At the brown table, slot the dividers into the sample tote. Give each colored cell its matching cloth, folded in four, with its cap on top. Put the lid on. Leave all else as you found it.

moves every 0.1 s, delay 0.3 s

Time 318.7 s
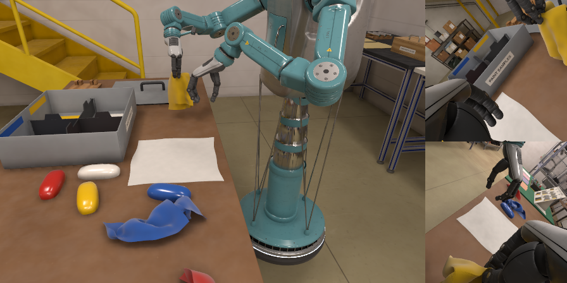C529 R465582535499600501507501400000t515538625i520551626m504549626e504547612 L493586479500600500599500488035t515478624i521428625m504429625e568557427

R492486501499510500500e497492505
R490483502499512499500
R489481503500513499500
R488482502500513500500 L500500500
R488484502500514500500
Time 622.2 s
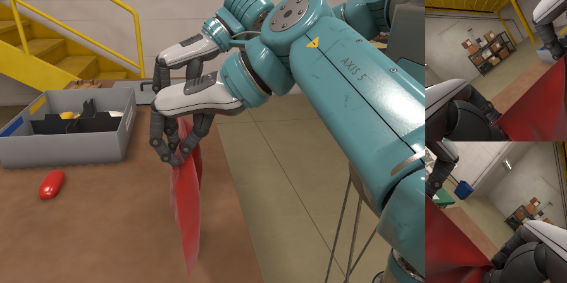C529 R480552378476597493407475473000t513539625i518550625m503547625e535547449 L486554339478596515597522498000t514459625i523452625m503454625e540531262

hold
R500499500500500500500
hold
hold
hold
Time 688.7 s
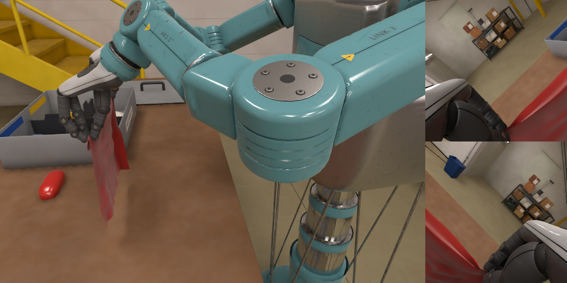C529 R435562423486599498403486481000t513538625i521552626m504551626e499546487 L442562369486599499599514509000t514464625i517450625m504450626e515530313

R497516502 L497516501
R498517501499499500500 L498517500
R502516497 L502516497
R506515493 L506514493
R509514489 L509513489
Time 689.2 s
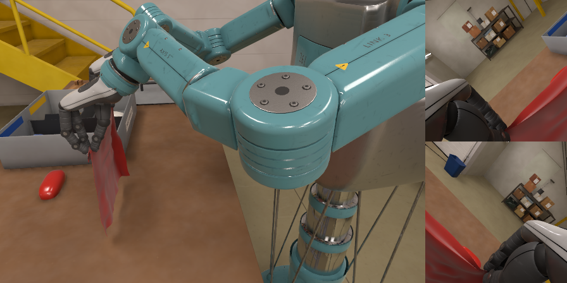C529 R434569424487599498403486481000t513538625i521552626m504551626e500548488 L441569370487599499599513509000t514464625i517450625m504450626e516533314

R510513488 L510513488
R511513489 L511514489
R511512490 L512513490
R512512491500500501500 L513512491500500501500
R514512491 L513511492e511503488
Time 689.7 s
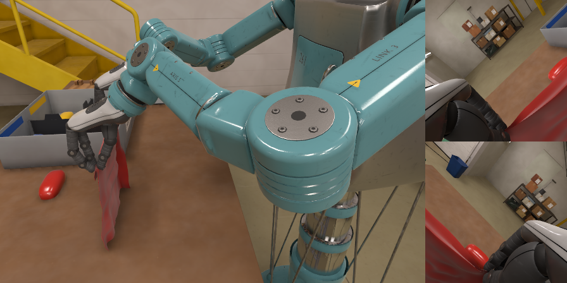C529 R437577419487599497403486481000t513538625i521552626m504551626e503552487 L445576366486599499599514509000t514464625i517450625m504450626e519537310

R515512492500500501500 L514512493e510503489
R515512493 L515512493500500501500e511504489
R515512494500500501500 L516513494
R515512494 L515511493
R515512494500500501500 L515511493499500501500
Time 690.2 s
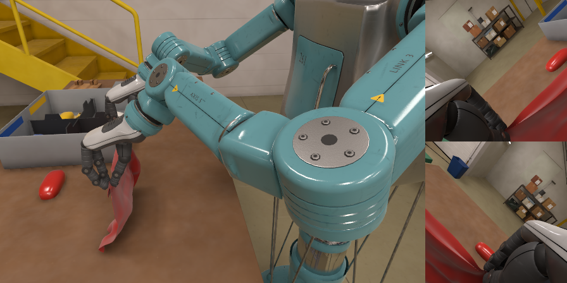C529 R444583415485599497403485481000t513538625i521552626m504551626e506557485 L452583361485599499598515509000t514464625i517450625m504450626e525540304

R516512494500500501500 L515512494
R516511495 L515512495500500501500
R516511496500500501500e507506502 L516511496
R516511497e507505503 L517511497500500501500
R517511498 L517511499
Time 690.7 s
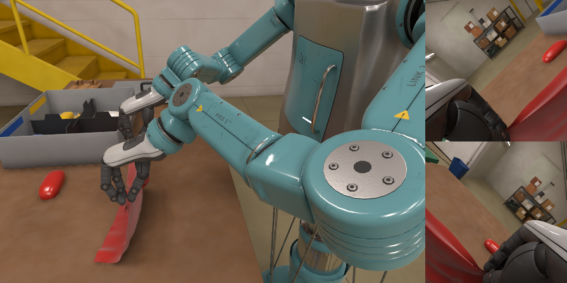C529 R452589411483599497403483481000t513538625i521552626m504551626e510561485 L459589358483599498598517509000t514464625i517450625m504450626e531543299

R518510499499500501500 L517510499
R517510500 L518510499
R517510499 L518510499500500501500
R518510499 L517510499
R518510499500500501500 L517510499
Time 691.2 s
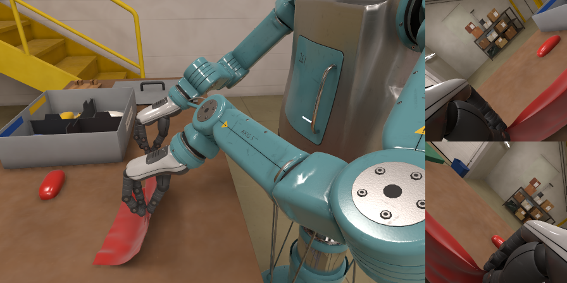C529 R461594410481598496404481481000t513538625i521552626m504551626e514565486 L468594357482598498598518509000t514464625i517450625m504450626e538546296

R517510500 L517510499500500501500
R516510499 L516510500
R513508499 L514509500e506502497
R511507499 L511506499
R509505499500500501500e503502502 L509505499
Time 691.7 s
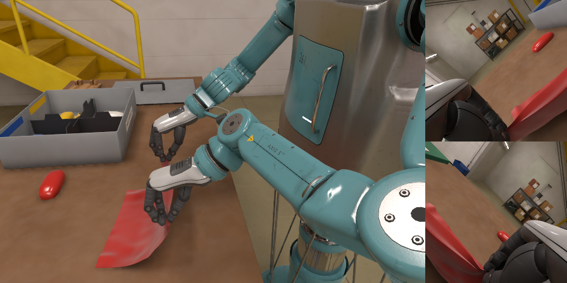C529 R470600410480598496404480481000t513538625i521552626m504551626e520569487 L477600356480598499598520508000t514464625i517450625m504450626e544549294

R508504499 L507504500499500500500
R505503500 L505503500
L502501500500500501500
L501501500
R500500500
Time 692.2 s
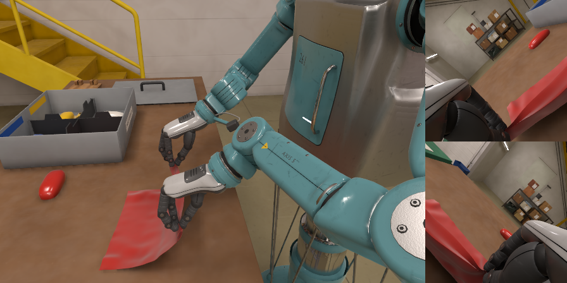C529 R475603409479598496404479481000t513538625i521552626m504551626e522571488 L482603356480598498598520508000t514464625i517450625m504450626e547550292

L500500500
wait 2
L498500500
R499501500500501501500 L497501500
R498502500500502502500 L495502500500501501500
R497503500500502502500 L493502500500501502500
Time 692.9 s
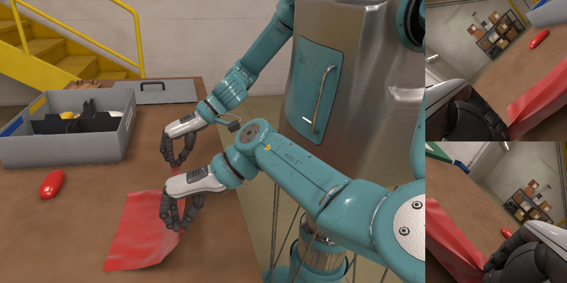C529 R475603409480598496404479481000t513538625i521552626m504551626e523571488 L483603356479598498597521508000t514464625i517450625m504450626e547550292

R497503499499502502500 L491503499500501503500
R496503499499503503500 L490504500500501503500
R494504500500503504500 L489505500500501504500
R492505500500502504500 L487505499500501505500
R490505499499502505500 L486505498500500505500
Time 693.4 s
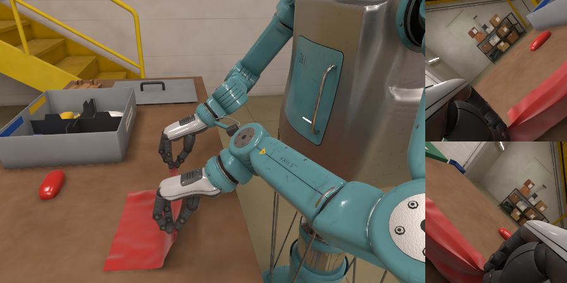C529 R474604409476597496404476484000t513538625i521552626m504551626e523572487 L479604356476597498597524507000t514464625i517450625m504450626e547550293

R489505499499501505500 L486505499499500505500
R488505499499501505500 L487505499499501505500
R488505498499501506500 L487505499500501506500
R488505498499501506500 L486505499500500506500e497502504
R489505499500501505500 L487505499500500506500
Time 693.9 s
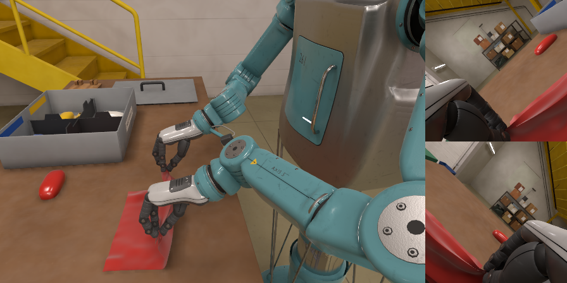C529 R469607409468595496406468488000t513538625i521552626m504551626e524573486 L472607356468595498595532506000t514464625i517450625m504450626e546553295

R488505499499501505500 L487505499500501506500
R488506499499501506500 L487507499500501505500
R488508499499501506500 L487508499499500505500
R488509499499501505500 L488509499499500505500
R488510499499501505500e497500495 L488509499500500505500
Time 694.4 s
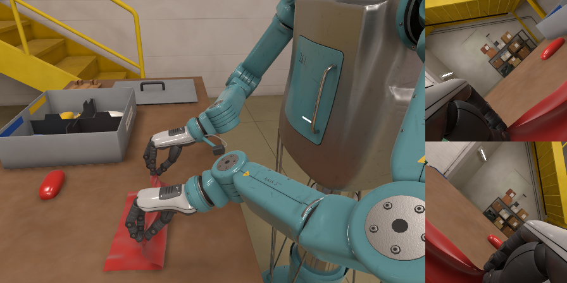C529 R462609408459591495409459490000t513538625i521552626m504551626e524573484 L465609355458591498591542505000t514464625i517450625m504450626e545554297

R488510499500500506500 L488509499500500506500
R488510499500500506500 L488510499500500506500
R488510499499501505500 L488510499500500505500
R488510498499501504500 L489510500500500504500
R489510499500500504500 L489511499500500503500
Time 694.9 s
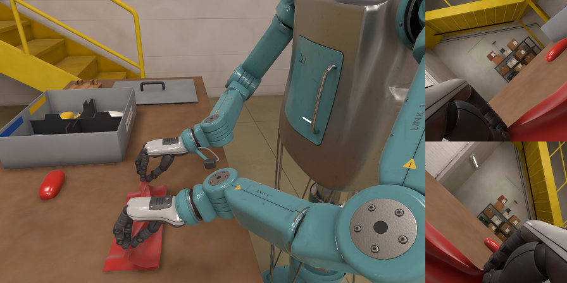C529 R455614407450586496414450492000t513538625i521552626m504551626e524574481 L458614355450587498586550504000t514464625i517450625m504450626e544558301

R491509499500500503500 L491510499500500503500
R494509500 L494509500
R498508500 L499508500
R502507501 L502507500
R503505500 L503505500e499500501
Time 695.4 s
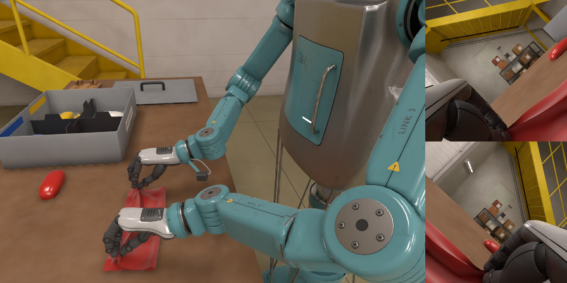C529 R449619407444583495417444493000t513538625i521552626m504551626e524574477 L452619354445583498583555504000t514464625i517450625m504450626e543562306

R502504501 L502504500
hold
R501501500
hold
hold
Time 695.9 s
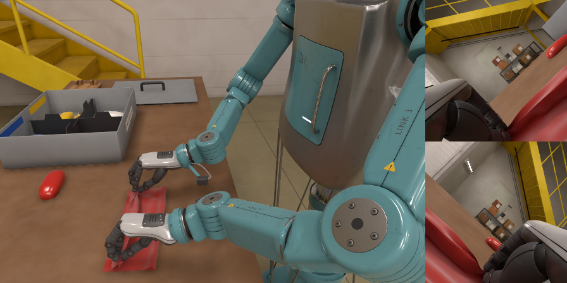C529 R450622407444583495417444493000t513538625i521552626m504551626e525575476 L453622354444583498583556504000t514464625i517450625m504450626e543563308

hold
Rt504519493i499488495m500495497 Lt503480493i502512495m500505497
R499499500t503506497i500500499m500504499 L499499500t502493497i503501499m500495499
R498498500t502492499i501514501m500513500 L498498500t501507499i502484502m500484501
R497497500t502487500i501517501m500516500 L497497500t500512499i502483501m500487499
R497497499t501485500i501516499m500514500 L497496500t500514500i501482500m500486500
R497496499t500492500i500507499m500507500 L497495500t500508500i501493498m500493499
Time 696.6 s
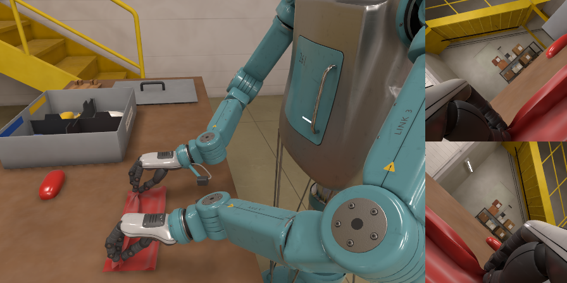C529 R450622407444583495417444493000t513538625i520552626m504553625e525575476 L452622354444583498583556504000t515463625i519449626m504449626e543563308

R497494500t500497500i500502499m500502500 L498494499i500498499m500496500
R497492500 L498494499
L499496500
L499498500
R500500500
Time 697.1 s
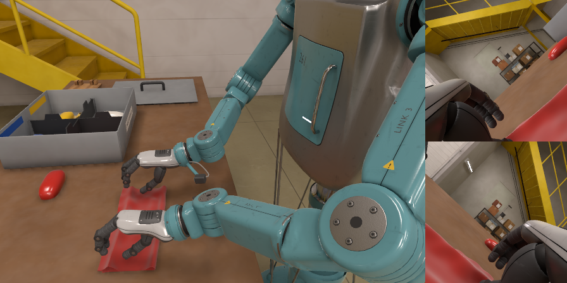C529 R449620407444583495417444493029t515525624i521569625m504569625e524574476 L451620354444583498583556504029t515475624i521431625m504431625e543562307

hold
hold
R501495501500499499500 L501496500500500499500
R501490501500499497500 L501491499500500497500
R501483502500498495500e492493511 L502485498500499495500
R502479502501497493500 L503482498500499494500
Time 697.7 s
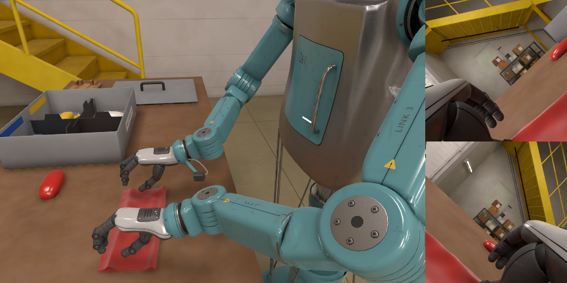C529 R448618407444583495417444493030t515524624i521569625m504569625e523574477 L451618354444583498583556504030t515476624i521431625m504431625e542562307

R505477503502496491500 L506479497500500492500
R507477503502494489500 L508476495500501490500
R509481504502493489500 L512478494500501489500e497477482
R510486505503492490500 L516482493500501490500e500478482
R512489505503492491500 L519486492500502490500
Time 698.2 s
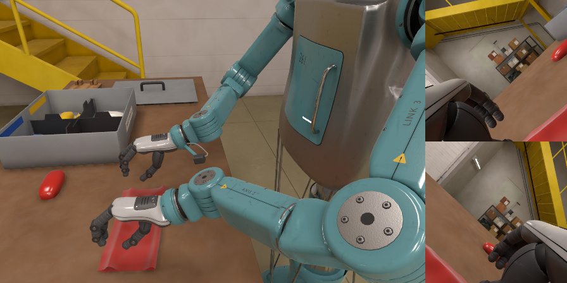C529 R450610408453588494413453489030t515524624i521569625m504569625e520571482 L452611353452588497588548505030t515476624i521431625m504431625e541557302

R512490504503492491500 L520487491501502489500
R512491504503492490500 L520487491501501489500
R511491504502492490500 L519487491500501490500
R510492504502493491500 L517488493500502491500
R508493503502494493500 L515490494500502492500
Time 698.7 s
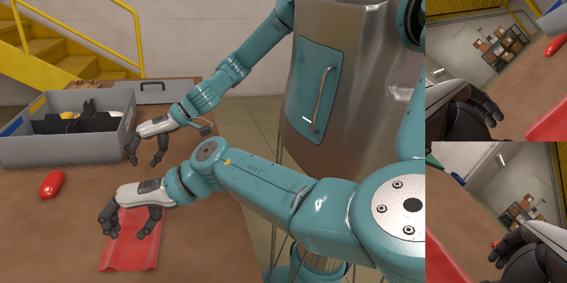C529 R456603410471595493408470474030t515524624i521569625m504569625e516565490 L462602349469595499595531502030t515476624i521431625m504431625e542546293

R506495502502496495500 L511493495501501494500
R504496502501497496500 L508495496501500496500
R503498501 L504497498500500498500
R501499500
hold
